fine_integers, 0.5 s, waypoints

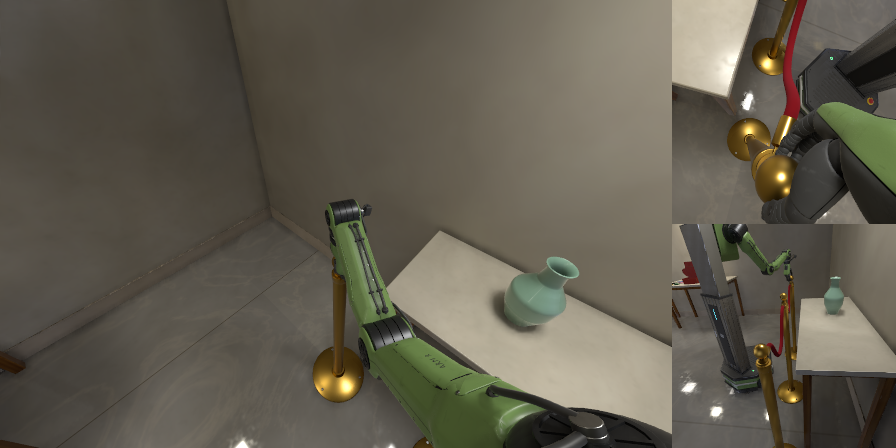R 603 -177 945, 61 11 -79, -77 -15 -62, 44, tips 15 16 125, 24 76 125, 6 75 125, -10 43 56. Base. Camera 130 -22 1547, 71 -21 -67, -28 -96 0
60328,-17693,94504,-19832,16430,-5691,4386,1504,1643,12465,2441,7580,12526,595,7478,12504,-988,4300,5582,0,0,0

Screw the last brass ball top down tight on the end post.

60464,-17761,94545,-20323,15592,-5483,4714,1465,1410,12466,2479,7820,12534,570,7708,12516,-987,4308,5585,0,0,0
